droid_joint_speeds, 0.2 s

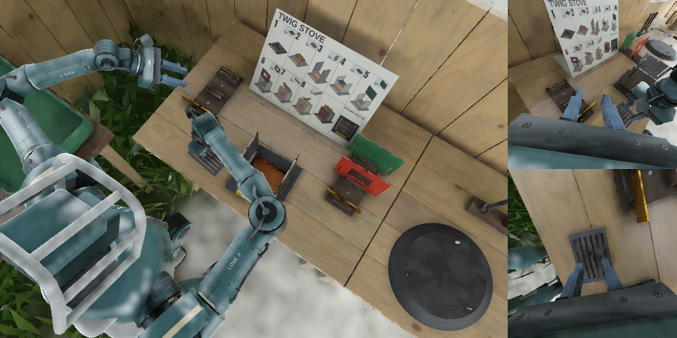R joints 92 -7 -99 77 -85 74 -13, 405 151 71, -1 14 -99, 99 11 1, 34. L joints 113 91 -104 119 -74 44 -15, 468 309 235, 64 -51 -57, -63 -78 -1, 34. Torso joints 357. Base. Camera 227 -252 1122, 22 22 -95, 73 -68 1

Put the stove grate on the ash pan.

[-0.15, -0.01, -0.12, -0.02, -0.12, -0.14, 0.01, 0.69, 0.00, 0.00, 0.00, 0.00, 0.00, 0.00, 0.00, 0.69, 0.000, 0.000, 0.000, 0.00]
